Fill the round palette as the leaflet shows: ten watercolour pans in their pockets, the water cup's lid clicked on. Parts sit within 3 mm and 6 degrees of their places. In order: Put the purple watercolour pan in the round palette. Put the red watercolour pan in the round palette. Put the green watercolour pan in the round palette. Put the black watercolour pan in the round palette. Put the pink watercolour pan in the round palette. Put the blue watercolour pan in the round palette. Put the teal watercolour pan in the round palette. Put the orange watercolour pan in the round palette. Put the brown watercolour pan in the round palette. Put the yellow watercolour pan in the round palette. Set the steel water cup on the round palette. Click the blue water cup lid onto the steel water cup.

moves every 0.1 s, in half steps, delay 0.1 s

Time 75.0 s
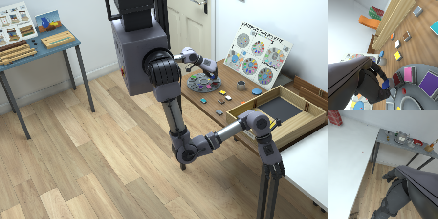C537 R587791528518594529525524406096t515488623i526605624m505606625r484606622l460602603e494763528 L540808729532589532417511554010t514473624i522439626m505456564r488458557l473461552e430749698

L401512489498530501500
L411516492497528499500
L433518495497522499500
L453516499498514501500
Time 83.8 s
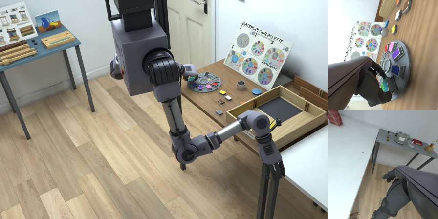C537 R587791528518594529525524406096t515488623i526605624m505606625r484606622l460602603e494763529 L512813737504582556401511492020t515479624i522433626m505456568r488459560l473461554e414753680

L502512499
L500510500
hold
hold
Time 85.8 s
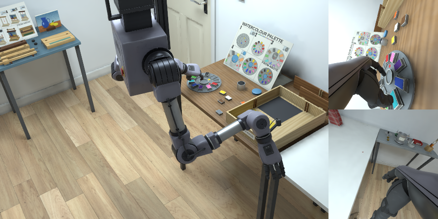C537 R587791528518594529525524406096t515488623i526605624m505606625r484606622l460602603e494763529 L522809728515582555401512510034t515487624i523420626m505456574r489460566l473462559e417755676

L574490431502538499500
L575494428500538500500
L574496431499538498500
L574498431499538498500
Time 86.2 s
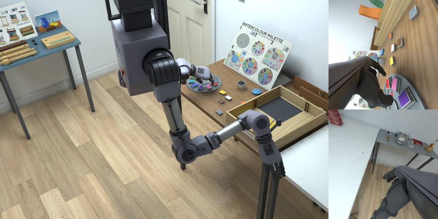C537 R587791528518594529525524406096t515488623i526605624m505606625r484606622l460602603e494763529 L538807713530581550407512536034t515487624i523420626m505456574r489460566l473462559e428761668

L572500431502538499500
L572502431502536499500
L574504433500536500500
L572508433500538500500
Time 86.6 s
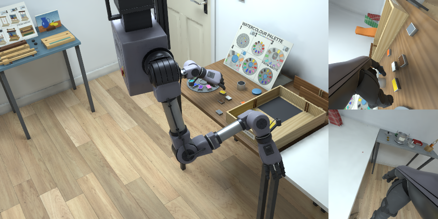C537 R587791528518594529525524406096t515488623i526605624m505606625r484606622l460602603e494763529 L554808698542580542420512559034t515487624i523420626m505456574r489460566l473462559e442764662

L574510433500538500500
L574512431500538500500
L572514433499538498500
L567516437499536498500
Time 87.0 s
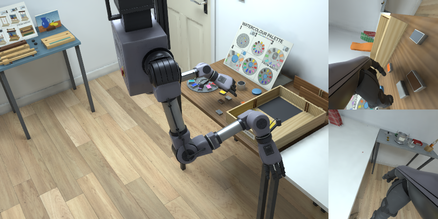C537 R587791528518594529525524406096t515488623i526605624m505606625r484606622l460602603e494763529 L570810684553580529439512578034t515487624i523420626m505456574r489460566l473462559e458765658

L560518446500532500500
L547520457500526500500
L531520473500518500500
L514514485
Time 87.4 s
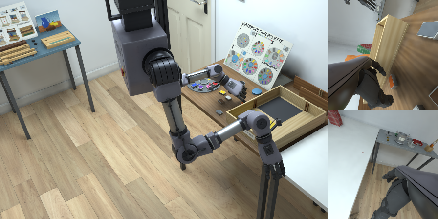C537 R587791528518594529525524406096t515488623i526605624m505606625r484606622l460602603e494763529 L581814675558579519455512588034t515487624i523420626m505456574r489460566l473462559e471762658

L508506491
hold
hold
hold
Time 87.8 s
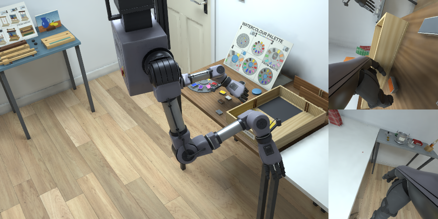C537 R587791528518594529525524406096t515488623i526605624m505606625r484606622l460602603e494763529 L582815673558580518456512589034t515487624i523420626m505456574r489460566l473462559e472762657

hold
L500512500t500499500i500502500
L500522500t500496500i500505500
L501522502
L501514502t500496500i500505500
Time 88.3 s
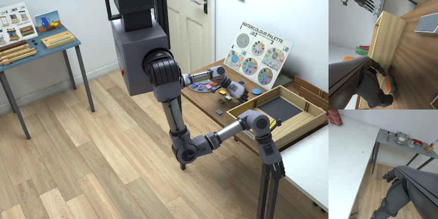C537 R587791528518594529525524406096t515488623i526605624m505606625r484606622l460602603e494763529 L582818673558580518456512589029t515484624i523424626m505456574r489460566l473462559e473762658

L500508500t500496500i500506500
Lt500496500i500506500
Lt500496500i499506500
Lt500495500i499506500
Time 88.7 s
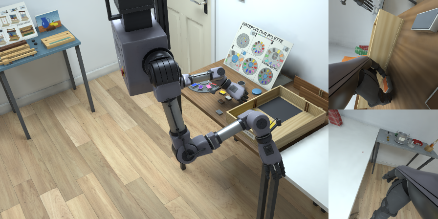C537 R587791528518594529525524406096t515488623i526605624m505606625r484606622l460602603e494763529 L582819674558580518455512589023t514481624i522431626m505456574r489460566l473462559e473762658

Lt500495500i499506500
Lt501499499i500503499
L500500500t501494499i499506498m500500499r500500499l500500499
L500496500t502492498i500508497m500500497r500500497l500500497
L500484500t501492499i499506498
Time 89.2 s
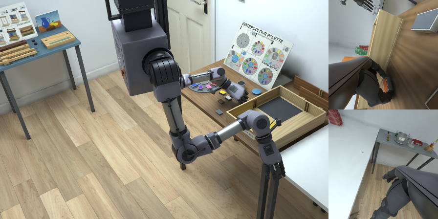C537 R587791528518594529525524406096t515488623i526605624m505606625r484606622l460602603e494763529 L582819673558580518455512589020t514480624i522433626m505456573r489460565l473462559e473762658

L499472503t501494499i500505499m500500497r500500497
L494470513501490502500t501495499i500504499m500500497r500500497l500499498
L488472527501480502500m500500497r500499498
L479476543500470500500t501496500
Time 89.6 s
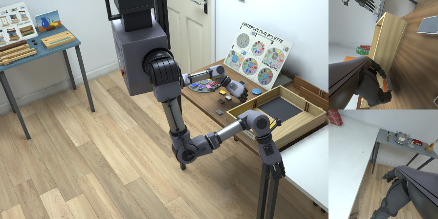C537 R587791528518594529525524406096t515488623i526605624m505606625r484606622l460602603e494763529 L581814675557580520453511588020t514479624i522433626m505456570r489460562l473462556e471762657

L471478558502466499500
L467482566502464499500
L469486565500464500500
L468490568500462500500t501494499i500505499
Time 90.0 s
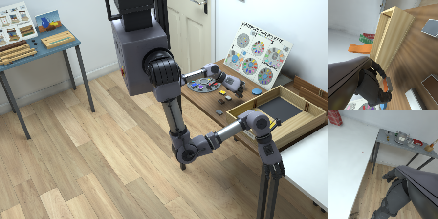C537 R587791528518594529525524406096t515488623i526605624m505606625r484606622l460602603e494763529 L574809687550580534432511573020t515480624i522433625m505456568r489459561l473461555e462764658

L468492568500462500500t501493499i500506499m500500499r500500499l500500499
L467494566502464499500i500507499r500499498
L467496566502464499500t500492499i499508498m500500498l500499498
L468500568502462499500r500499498
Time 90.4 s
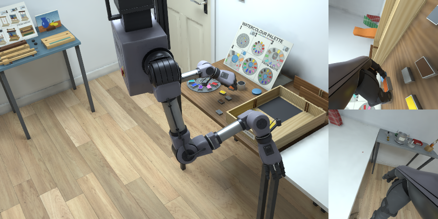C537 R587791528518594529525524406096t515488623i526605624m505606625r484606622l460602603e494763529 L567808702539580545416511553020t515479624i522433626m505456567r488459559l473461554e456765661

L469502570502462499500t501492499m500499498
L470504567500462500500l500500499
L468504568501462502500
L470506567503464501500
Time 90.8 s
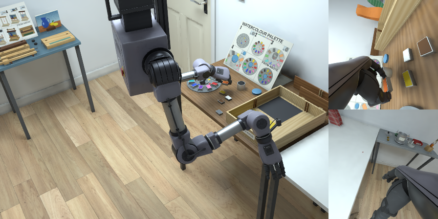C537 R587791528518594529525524406096t515488623i526605624m505606625r484606622l460602603e494763529 L560808716526580554405512528020t514479624i522434625m505455565r488458558l472461553e453764664

L469510570503464501500
L471514565502464499500
L475516557502466499500
L481516542500474500500
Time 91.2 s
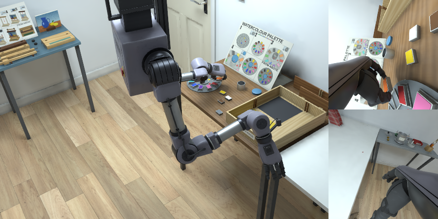C537 R587791528518594529525524406096t515488623i526605624m505606625r484606622l460602603e494763529 L554810728513580559401512507020t514479624i522434625m505455565r488458558l472461552e452764668

L487514530501482502500
L493512517t502493499i500506499
L496510508t502495499i500504499m500501501l500500501
Lm500501502r500501501
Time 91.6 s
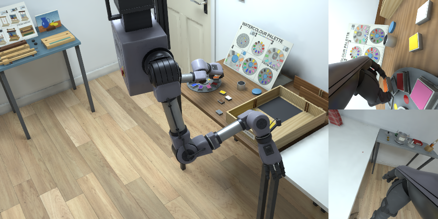C537 R587791528518594529525524406096t515488623i526605624m505606625r484606622l460602603e494763529 L550813735505580560401511493020t514479624i522433626m505455565r488458558l472461552e453763670

L498502501500498500500t501495499r500501502l500500502
L500500500m500500502
hold
hold
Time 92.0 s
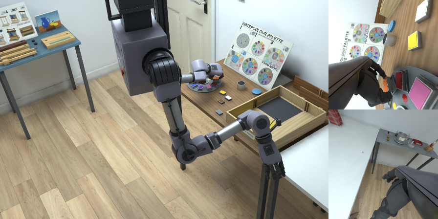C537 R587791528518594529525524406096t515488623i526605624m505606625r484606622l460602603e494763529 L550813736504580560401511492020t515480624i522433626m505456567r488459560l472461554e453763670

L501502502
L503506501502498499500
L504510501
L504512499
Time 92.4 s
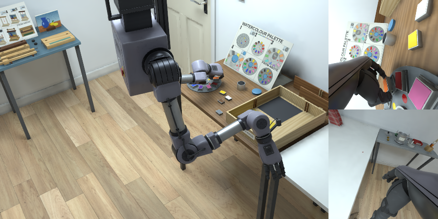C537 R587791528518594529525524406096t515488623i526605624m505606625r484606622l460602603e494763529 L550814736504579561401511491020t515480624i522433626m505456568r488459560l472461554e454763670

L502512499
L500510500
L500506500
hold
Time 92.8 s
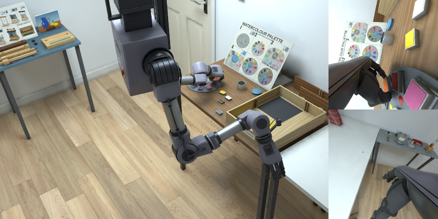C537 R587791528518594529525524406096t515488623i526605624m505606625r484606622l460602603e494763529 L551816736504579561401511491020t514480624i522433626m505456568r488459560l472461554e455763670

hold
L500500500t501497500i500503500
Lt500499500i500501500
Lt500501500i500499500
hold
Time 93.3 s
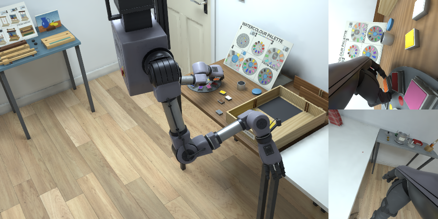C537 R587791528518594529525524406096t515488623i526605624m505606625r484606622l460602603e494763529 L551816736504579561401511491021t514480624i522433626m505456568r488459560l472461554e455763670

Lt500501500i500499500
Lt500501500i500499500
Lt500505500i500495500
L500496500t501509500i501490500m500500503r500501503l500501502
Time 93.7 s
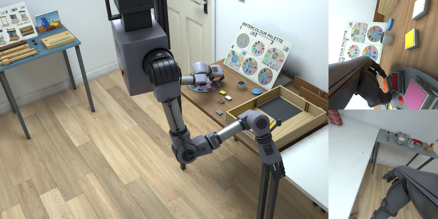C537 R587791528518594529525524406096t515488623i526605624m505606625r484606622l460602603e494763529 L551816736504579561401511491023t514481624i522431626m505456568r488459560l472461554e455763670

L500484500t501509500i501490500m500500504r500501504l500501504
L499470498t501504500m500500505r500501505l500501504
L500468487500510500500t500499500l500501503
L499472471500522500500m500500502r500500502
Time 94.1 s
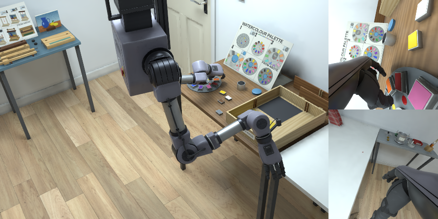C537 R587791528518594529525524406096t515488623i526605624m505606625r484606622l460602603e494763529 L551812735504579561401511492036t515490624i523421626m505456572r489460564l473462558e453763670

L496478451500532500500t500498500m500500501
L495482434498536501500
L496488425498540501500m500500501
L497492423498540501500
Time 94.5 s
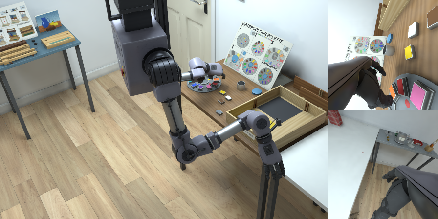C537 R587791528518594529525524406096t515488623i526605624m505606625r484606622l460602603e494763529 L551808724518579558402511514034t515487624i523420626m505456574r489460566l473462559e446764666

L498496425498540501500
L498500425498540501500
L496504425498540501500
L496508427496540501500
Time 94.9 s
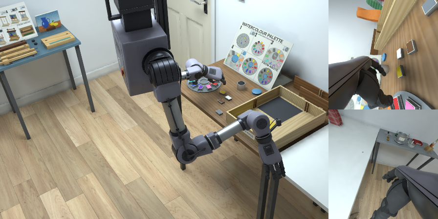C537 R587791528518594529525524406096t515488623i526605624m505606625r484606622l460602603e494763529 L551807708533580551410511541034t515487624i523420626m505456574r489460566l473462559e441764662

L496512427496540501500
L499516429498540501500
L498520433498538501500
L498522439496536501500
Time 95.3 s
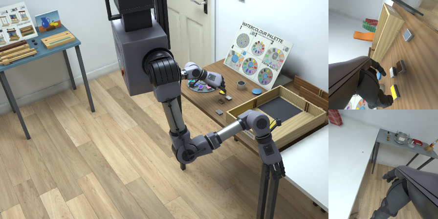C537 R587791528518594529525524406096t515488623i526605624m505606625r484606622l460602603e494763529 L551810693545580540424510565034t515487624i523420626m505456574r489460566l473462559e439764659

L497526454496528501500
L499526471498520501500
L501518483
L499508492
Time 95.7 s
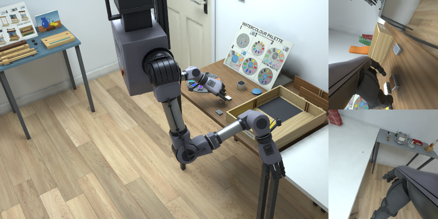C537 R587791528518594529525524406096t515488623i526605624m505606625r484606622l460602603e494763529 L551814684551581530437511577034t515487624i523420626m505456574r489460566l473462559e440764659

hold
L500500500
hold
hold
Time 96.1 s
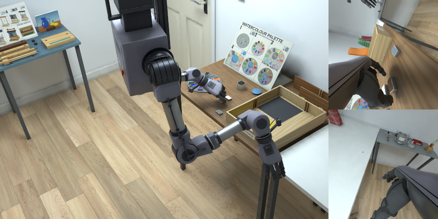C537 R587791528518594529525524406096t515488623i526605624m505606625r484606622l460602603e494763529 L551815684551581530437511577034t515487624i523420626m505456574r489460566l473462559e440765659

hold
L500510500500502500500t500499500i500502500
L500520500t500495500i499505500
L500520500
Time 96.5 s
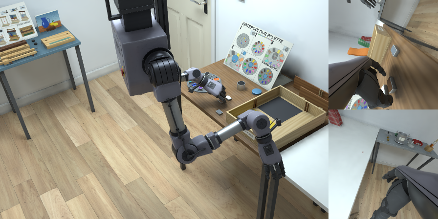C537 R587791528518594529525524406096t515488623i526605624m505606625r484606622l460602603e494763529 L551817683551581529438511578032t515486624i523422626m505456574r489460566l473462559e440765659

L500514500i499505500
L500506500t500496500i499506500
Li499506500
Lt500496500i499506500
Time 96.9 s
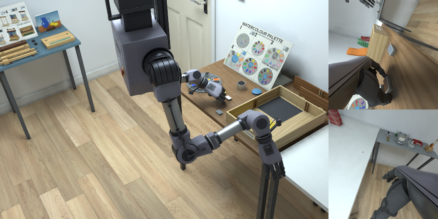C537 R587791528518594529525524406096t515488623i526605624m505606625r484606622l460602603e494763529 L551819683551581529438511578023t515481624i523429626m505456574r489460566l473462559e441765659

Lt500496500i499506500
Lt500496500i499506500
Lt501498500i500504499
Lt501493499i499508498m500500497r500500498l500500498
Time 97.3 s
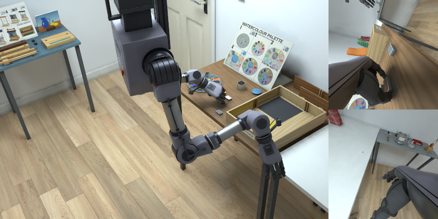C537 R587791528518594529525524406096t515488623i526605624m505606625r484606622l460602603e494763529 L551819683551581529438511578020t515480625i522433626m505456574r489460566l473462559e441765659

L500496500r500500497
L500484500t501490499i499509498m500500497l500500497
L499472503500502500500m500500497r500500497
L494468519500504500500m500500497r500500497l500500498
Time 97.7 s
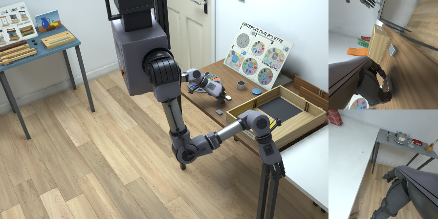C537 R587791528518594529525524406096t515488623i526605624m505606625r484606622l460602603e494763529 L551816684551581529438511578019t514479625i522433626m505456571r489460562l473462556e440764660

L486470541500506500500t501491498m500500497l500500498
L475474570500508500500m500500497r500500497l500500498
L468476591500510500500
L464480605500512500500m500500497r500499498l500499498
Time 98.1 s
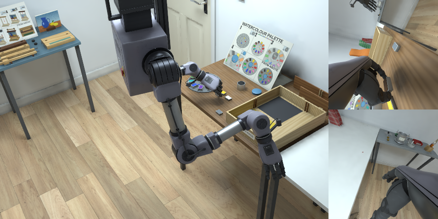C537 R587791528518594529525524406096t515488623i526605624m505606625r484606622l460602603e494763528 L546810696553581526443511581019t514479624i522433626m505456567r489460559l473462554e434760677

L466486605500512500500
L465492603498512501500
L464496601498512501500t502492499r500499499l500499499
L464498605500510500500
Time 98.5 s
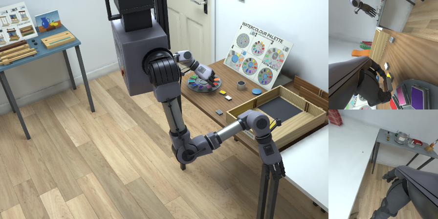C537 R587791528518594529525524406096t515488623i526605624m505606625r484606622l460602603e494763528 L539808717554581521450511586019t514479624i522433626m505456565r488459558l473461552e430747701

L464500605500510500500
L463504603500512500500
L467508602500512500500
L469512595500510500500
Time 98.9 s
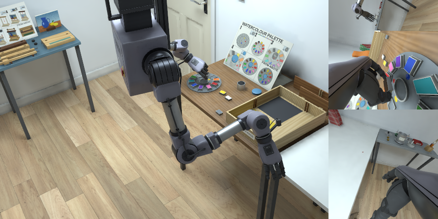C537 R587791528518594529525524406096t515488623i526605624m505606625r484606622l460602603e494763529 L531809739556581517457511589020t515479624i522433626m505456565r488458557l472461552e434737714

L473514583500508500500
L477516563501506502500
L485516543501506502500
L491516522
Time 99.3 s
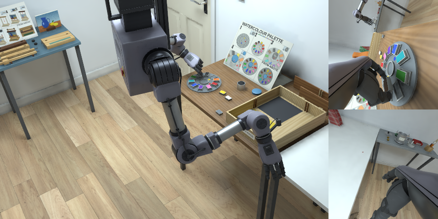C537 R587791528518594529525524406096t515488623i526605624m505606625r484606622l460602603e494763529 L526811753557581514462511592020t515479624i522433626m505456565r488458557l472461552e445736717

L496512512
hold
hold
hold
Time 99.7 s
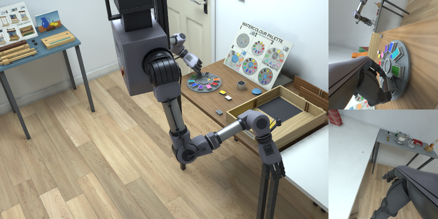C537 R587791528518594529525524406096t515488623i526605624m505606625r484606622l460602603e494763529 L526813754557581514462511592020t515479624i522433626m505456565r488458557l472461552e447736716

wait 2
L500502500
L501508497498498501500
L503510497497496499500
L501512497
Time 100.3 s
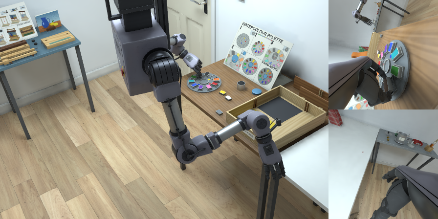C537 R587791528518594529525524406096t515488623i526605624m505606625r484606622l460602603e494763529 L526814754557581514461512591020t515479624i522433626m505456565r488458557l472461552e448737716

L500512500
L500508500
hold
hold
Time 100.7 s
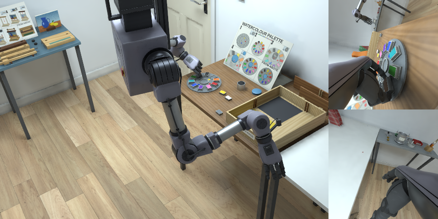C537 R587791528518594529525524406096t515488623i526605624m505606625r484606622l460602603e494763529 L526816754557581514460512591020t515479624i522433626m505456565r488458557l472461552e449737715

L500502500t501494499i499506498
Lt501498500i500502500
L500502500t500501500i500499500
hold
